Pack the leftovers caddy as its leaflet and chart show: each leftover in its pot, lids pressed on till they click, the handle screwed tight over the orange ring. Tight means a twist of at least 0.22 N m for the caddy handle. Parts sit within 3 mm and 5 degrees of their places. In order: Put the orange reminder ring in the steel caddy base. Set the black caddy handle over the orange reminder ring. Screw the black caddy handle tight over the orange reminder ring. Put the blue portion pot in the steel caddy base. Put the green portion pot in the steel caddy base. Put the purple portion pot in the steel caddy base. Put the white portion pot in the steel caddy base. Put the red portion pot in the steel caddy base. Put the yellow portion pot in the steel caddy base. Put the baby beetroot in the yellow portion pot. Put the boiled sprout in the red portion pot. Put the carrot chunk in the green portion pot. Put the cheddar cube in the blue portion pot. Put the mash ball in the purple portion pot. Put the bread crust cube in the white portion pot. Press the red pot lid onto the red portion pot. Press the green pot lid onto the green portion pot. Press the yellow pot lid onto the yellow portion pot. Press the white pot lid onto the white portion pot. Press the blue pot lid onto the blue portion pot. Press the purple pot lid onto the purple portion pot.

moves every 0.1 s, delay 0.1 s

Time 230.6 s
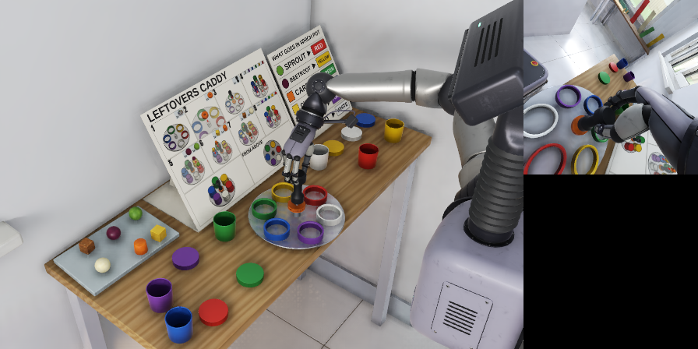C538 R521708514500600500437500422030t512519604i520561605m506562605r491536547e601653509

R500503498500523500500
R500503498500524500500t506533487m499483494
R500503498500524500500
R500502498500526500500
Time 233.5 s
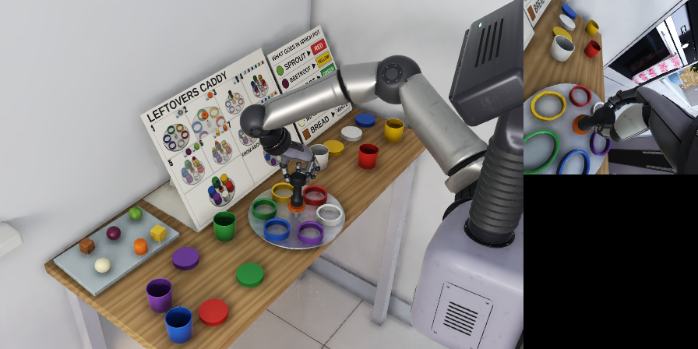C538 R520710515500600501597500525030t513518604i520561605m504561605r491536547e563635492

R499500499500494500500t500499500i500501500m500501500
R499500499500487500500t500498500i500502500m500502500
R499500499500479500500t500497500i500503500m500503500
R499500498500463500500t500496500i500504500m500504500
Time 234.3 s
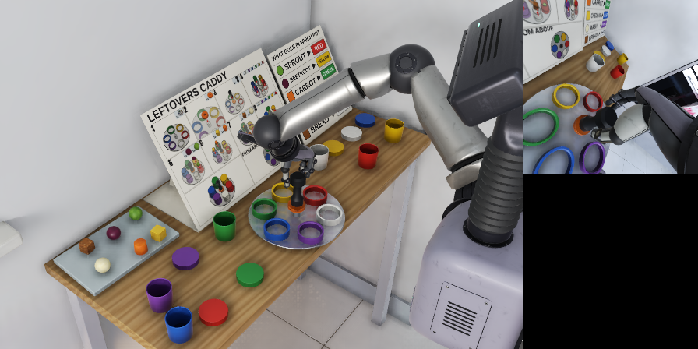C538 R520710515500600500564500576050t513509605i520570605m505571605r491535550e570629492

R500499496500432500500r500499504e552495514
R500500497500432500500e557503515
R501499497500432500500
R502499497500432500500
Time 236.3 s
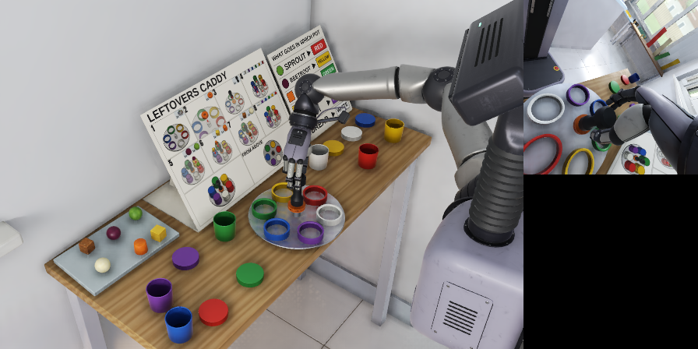C538 R521710514500600500479500402050t513508605i520570605m505570605r491534555e586650507

hold
hold
hold
Re503504501
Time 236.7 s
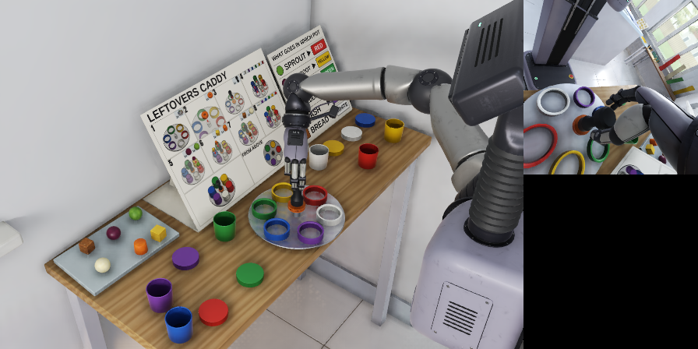C538 R521710514500600500489500401050t513508605i520570605m505570605r491534555e585650507

Re504510503
Re506515504
Re505516504
Re505515503
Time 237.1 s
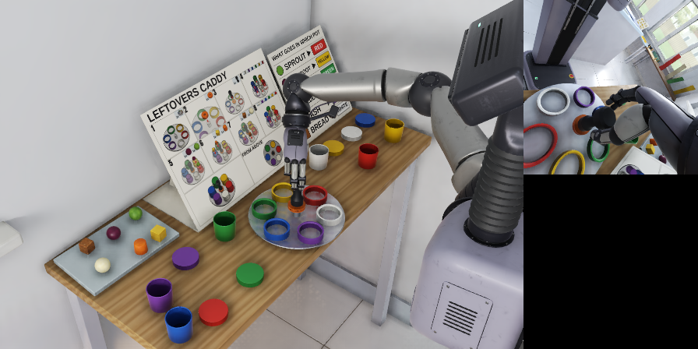C538 R521710514500600500489500401050t513508605i520570605m505570605r491534555e586653507

hold
hold
hold
R500499499500503500500t500502500i500498500m500498500
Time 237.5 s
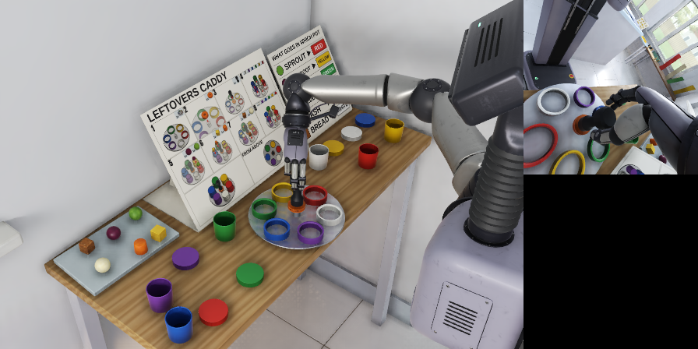C538 R521710514500600500488500401050t513508605i520570605m505570605r491534555e587656508

R500499499500507500500t500510500i500490500m500490500
R500499499500513500500t500512500i500488500m500488500
R501499498500520500500t500503500i500498500m500498500
R501500498501537500500t501512498i499496499m500495498r500500499
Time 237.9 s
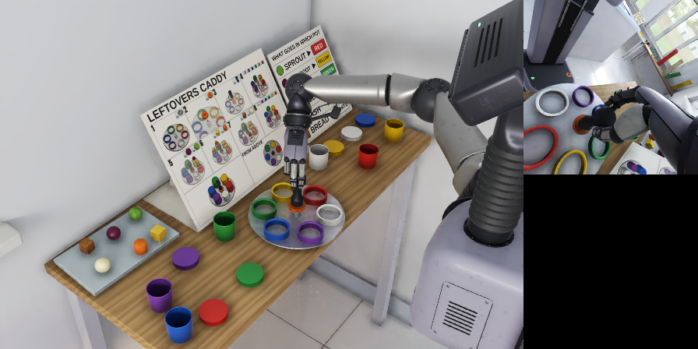C538 R521710514501600500479500402034t513516605i520561605m505563606r491534555e591656509

R500500498501553500500t502524493i499491497m499489495r500500497
R500499498500564501500t503531489i498485496m499484494e557505499
R500498497500567501500
R499498497500564501500t504531488i498483496m500482494r500500498
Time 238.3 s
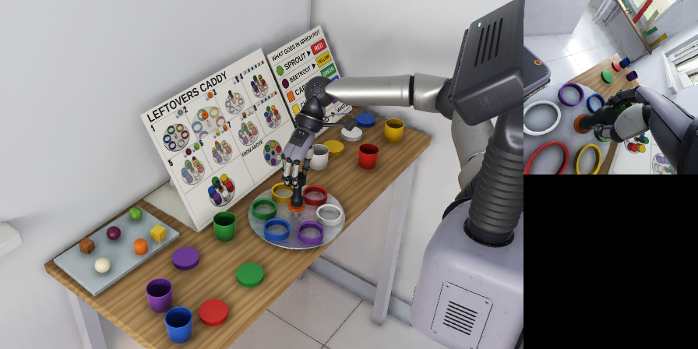C538 R521710514501600501426501433031t512519604i520561605m505563605r491534553e608657509

R498498497500559501500r500500498
R498498497500556501500r500500498
R498499498500555501500r500500498
R498499498501556501500
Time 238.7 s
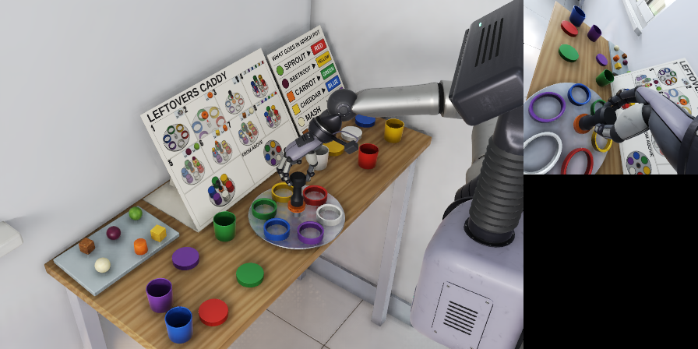C538 R521710514501600500400501499030t512519604i520561605m505562605r491534550e617657507

R498499498501558501500t504530489i498484496r500501498e491496502
R498499499501560500500t504528490i498485496m499483495
R498499499501564500500t505527490
R498499500501567500500t505526491i498486497m500484495r500501499
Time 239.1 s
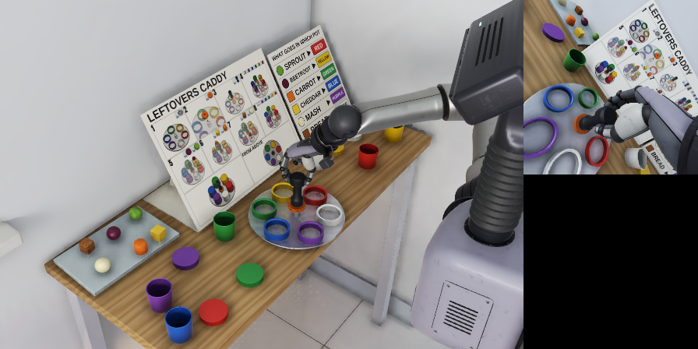C538 R521710513500600499423501563030t511519604i520561605m505563605r491535548e611654508

R498499500501569500500t504525492m500485495
R499499500501569500500t504524492i499487497r500501499
R499499500501569499500m500486496r500501499
R499499500501569498500t504523493i499488497m500487496e441494490
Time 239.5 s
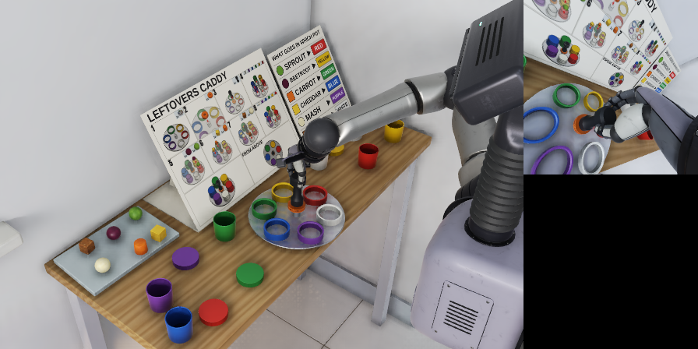C538 R520710514499600499494501600031t512518604i520561605m505562605r491536547e591646507

R499499500501569498500t503523493e444491485
R500499500500569498500t504527491i498487496m499485495e447485479
R500499500500569499500t504528490i498486496e450477473
R501499500500568499500t504529489i498485496m500484494e455480471
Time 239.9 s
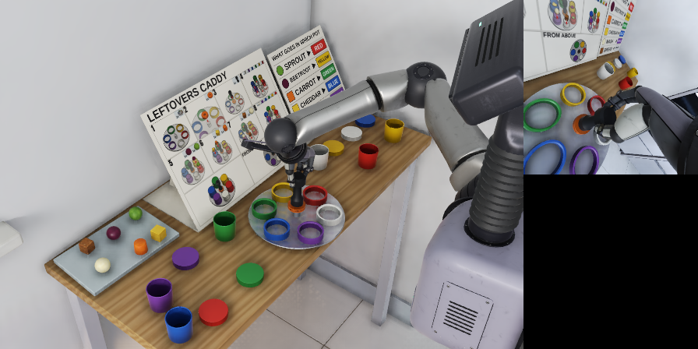C538 R520710514500600499561501579031t512518604i520561605m505562605r491536547e577644503

R500498499501550500500t504531488i498484496m500483494
R500498499501528500500
hold
Rt503530489m500484494
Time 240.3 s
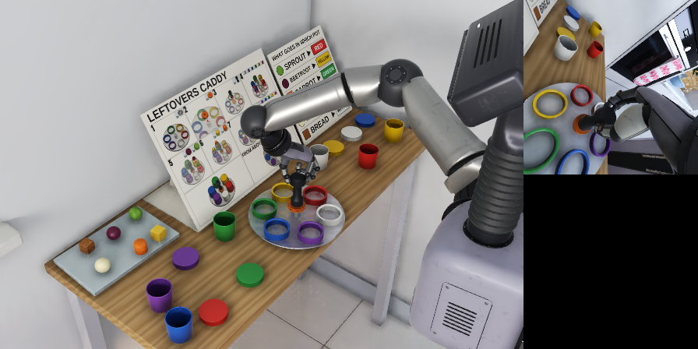C538 R520710515500600500597500526030t513519604i520561605m505562605r491536547e566639496

Rt503525492i498487497m500486496
Rt502521494i499489497m500489496
R499499498500497500500t501509498i500495499m500495499e498495497
R499499498500494500500t500499500i501500500m500501500e498492495
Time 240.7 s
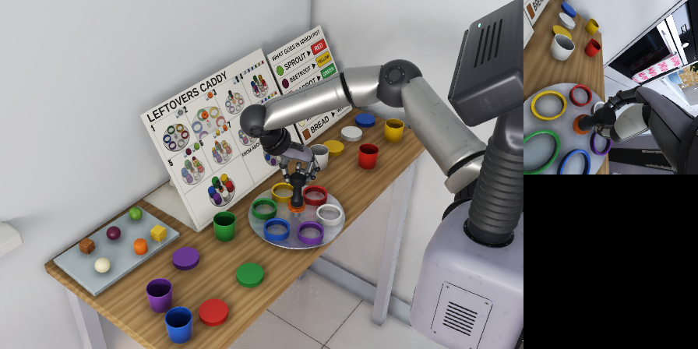C538 R520710515500600500597500524031t513518604i520561605m504562605r491536547e565639495

R499499498500488500500t500498500i500502500m500502500
R499499499500482500500t500497500i499503500m500502500e503488495
R500499499500467500500t500496500i499503500m500503500
R500499499500450500500t499491500i500509500m500509500r500499503e520481500
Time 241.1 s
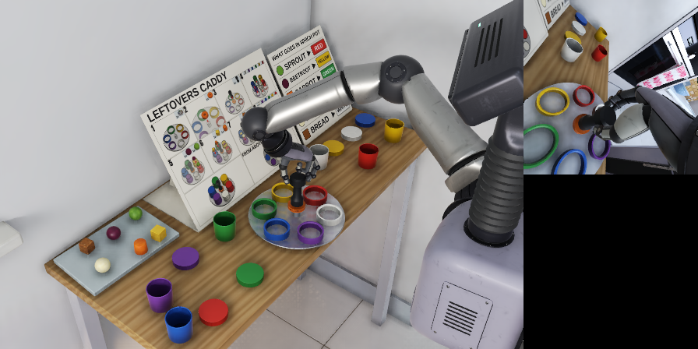C538 R520710515500600500592500539037t513516604i520564605m504565606r491536547e565636494

R500499497500438500500i500506500m501508500r500499504
R500499497500433500500t499495500i500503500m501503500r500499504e539484508
R500499496500432500500r500499505
R501499497500432500500r500499504e553495514
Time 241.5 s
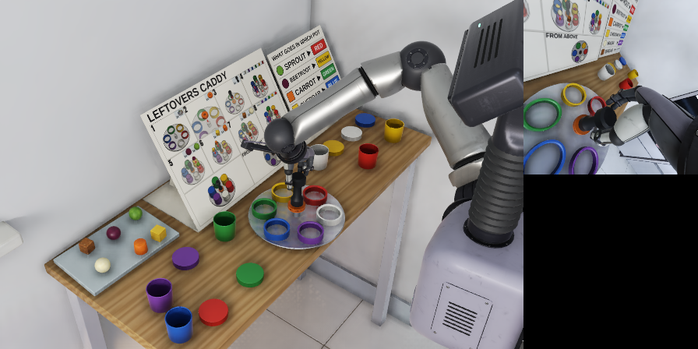C538 R520710514500600500532500595051t512508604i520570605m505571606r491535551e578629496

R501499497500432500500r500499504
R501499497500432501500t500501500e563513517
R501499497500431500500e565524517
R501499497500432500500
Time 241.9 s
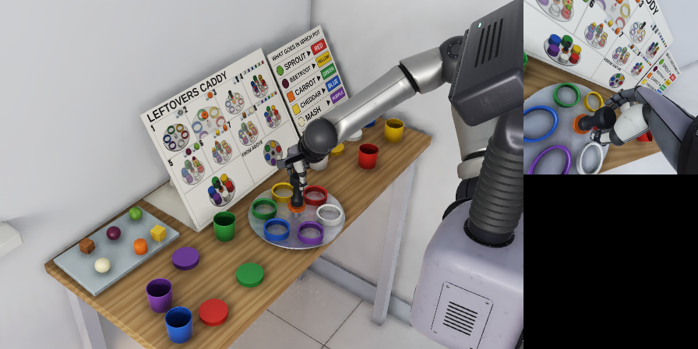C538 R520710514500600499461501592050t512508604i520570605m505571606r491534555e593629499

R501499498500438500500
R501500499500445501500e533521504
R500499499500451501500
R500499500500454501500
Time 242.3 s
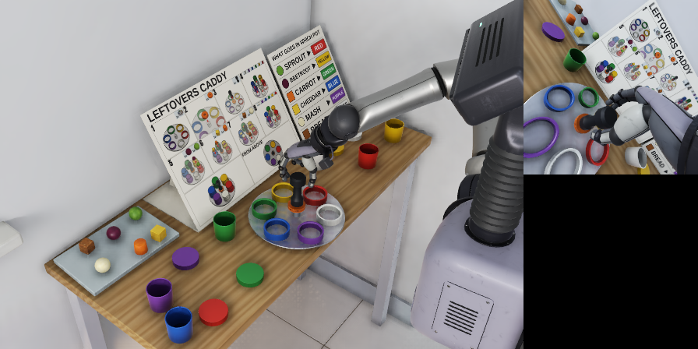C538 R521710513501600499407501536050t512508604i520570605m505571606r491534555e612639503

R500499500501455500500
R501500500501455500500
R501500500500452500500
R501499500499447500500
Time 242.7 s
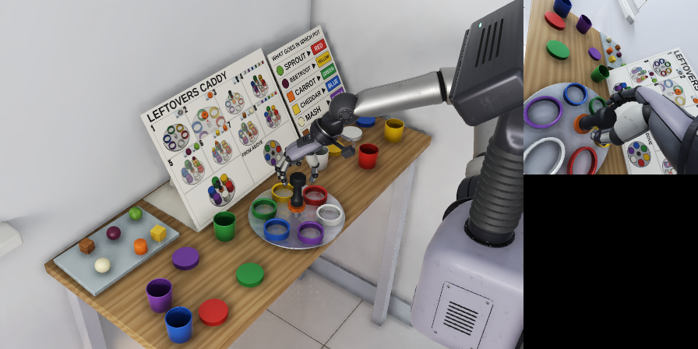C538 R521710513501600500401501490050t512508604i520570605m505571606r491534555e614645505

R500499500499441501500
R500499500500435501500
R499499499500432501500
R499498499499431501500
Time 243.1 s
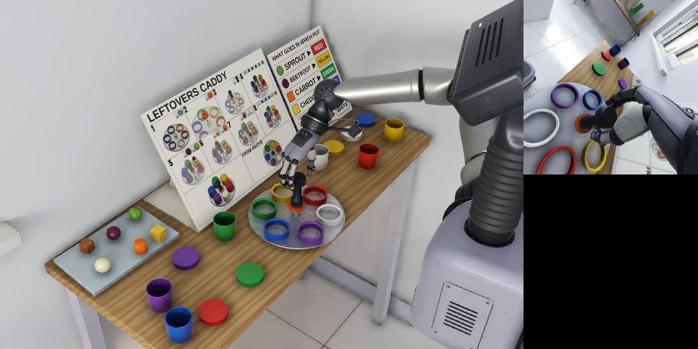C538 R522710514501600501440501420050t512508604i520570605m505571606r491534555e600650508

R499499499499442501500
R499499499499463500500
hold
hold
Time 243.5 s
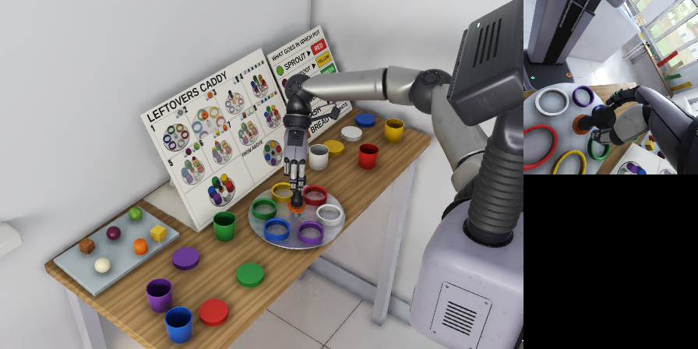C538 R521710514500600499488499401050t512508604i520570605m505571606r491534555e585650507

hold
hold
R500499499501503500500t500508500i500493500m500492500
R500499499500507500500t500512500i500488500m500488500
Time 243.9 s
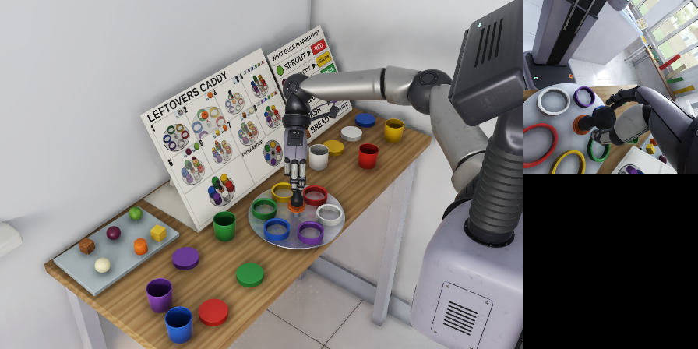C538 R521710514500600500488500401047t512510604i520569605m505569606r491534555e585650507

R501499498500513500500t500505500i500495500m500494499
R501499498500521500500t501509498i500496499m500496498r500500499
R501499498501537500500t502520495i499492498m500491497r500500498e537500504
R501499498501553500500t504532489i498485496m500485495
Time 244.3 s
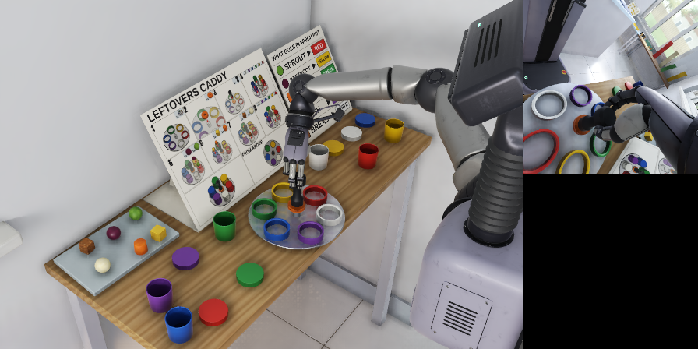C538 R521710514501600500471500404033t512517604i520562605m505563605r491534555e589650507

R500499497501564501500t503527491i498487497m500486496r500500498
R500499497500567501500t503523493r500500498
R499499497500563501500t503526491i499485496m499484495r500500498
R498499497500558501500t504529490i498484496m499483495r500500498
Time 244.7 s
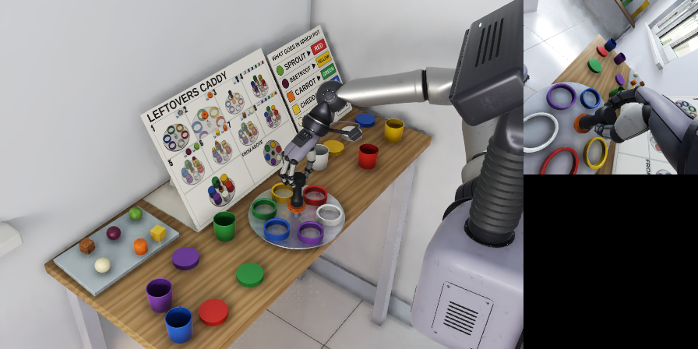C538 R521710514501600501414501450031t512519604i520561605m506563605r491534552e606649507

R498499498500552501500t504531489i498483496m499482494r500500498
R498499498500545501500t504531488i498484496r500500498e500463487
R499499498499541501500r500500498
R499499499499538500500t504529489i498486496m500485495r500501498
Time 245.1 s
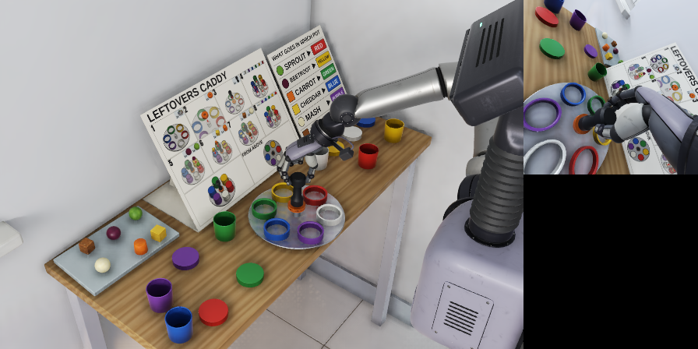C538 R521710513500600500401500514030t512518604i520560605m505562605r491534550e611637503

R499499499500539500500t504531489m500484495r500501498
R499499499500540500500t505530489m500484494
R499499499500541500500t504529489r500501499
R499499499500546500500t505527491i498487497m499485495r500501499
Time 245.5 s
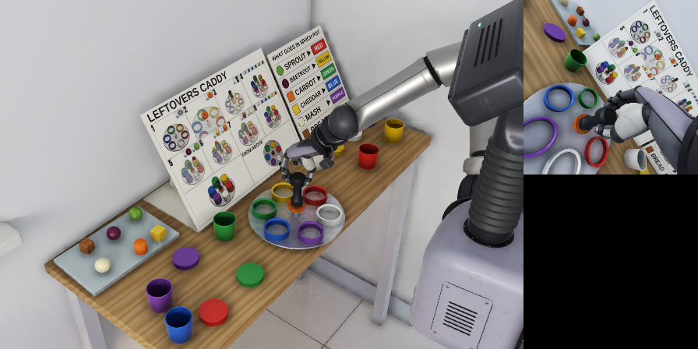C538 R521710513500600500418501558030t512519604i520560605m505562605r491535548e602625497

R499499500500555500500t504525492i498488497
R499499500501564500500m500486496
R499499500501568500500t503524493i499488497m500487496e444494487
R499499500501569500500
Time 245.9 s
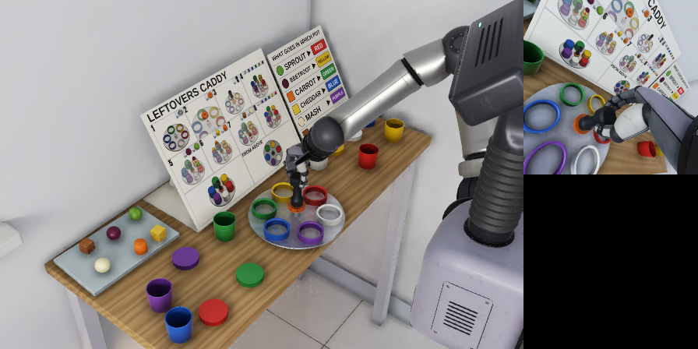C538 R520710514500600499465501594031t513518604i520561605m505562605r491536547e592622495

R499499500501569500500t502524493e447507488
R499499500501569500500t502523493i498489497m500488496
R500499500500569500500t502527491i498488497m500487496
R500499500500568500500t503530489i498487496m500485495e463522495
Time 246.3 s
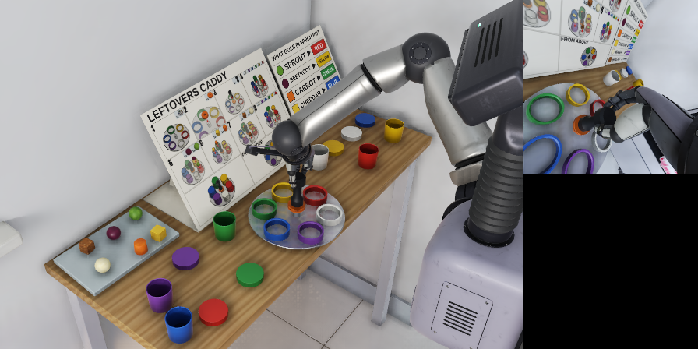C538 R520710514500600500547500588031t513518604i520560605m505562605r491536547e574623490

R501499500500568500500t504532488i498485496m500484494
R501499499500557500500e479524502
R500498498500536500500
R500498498t504531488
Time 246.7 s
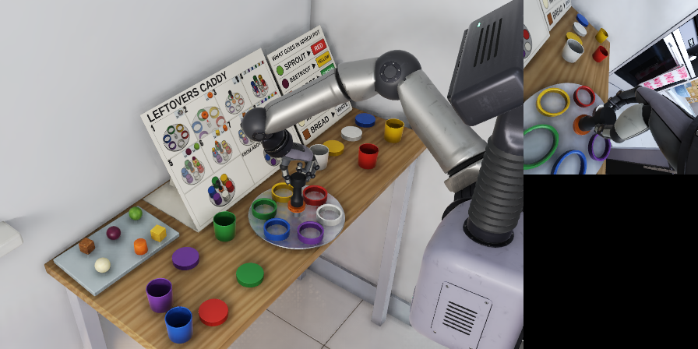C538 R520710515500600500595500531030t512519604i520560605m505562605r491536547e562631489

Rt503525492i499488497m500487496
Rt502522493i499489497m500488496
Rt502519495i499491498m500489497
R500499498500498500500t501511498i499495499m500494499
R500499498500496500500t500501500i500499500m500499500
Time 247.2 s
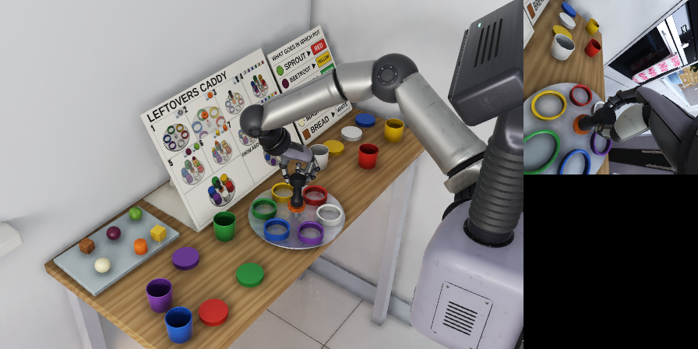C538 R520710515500600500597500525031t513518604i520561605m505563606r491536547e561633489

R500499498500491500500t500499500i500501500m500501500
R499499499500485500500t500498500i500502500m500502500
R499500499500473500500t499497500i499503500m500503500e509490500
R500500498500457500500t499492500i499506500m500506500r500499502
